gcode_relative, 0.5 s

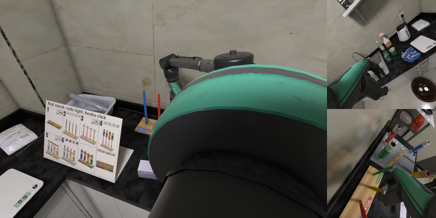R 291 -700 1021, 34 0 -94, -94 -3 -34, 4, tips 12 33 124, 17 60 125, 7 45 62, -10 43 56, -22 41 51. L 386 300 1253, -1 0 -100, -99 -14 1, 30, tips 15 -24 125, 24 -69 126, 6 -69 126, -10 -41 66, -21 -39 59. Base. Head -63 38. Camera 40 -77 1507, 35 -70 -62, -89 -45 0

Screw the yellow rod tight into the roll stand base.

T1 G91 G1 X0.9 Y-0.9 Z0.2 A-0.1 B0.1 C43.6 S10.1
T1 M100 (thumb) -1.1 -5.2 0.6
T1 M100 (index) -0.2 5.0 0.6
T2 G91 G1 X0.0 Y0.0 Z0.0 A0.0 B0.0 C0.0 S29.8
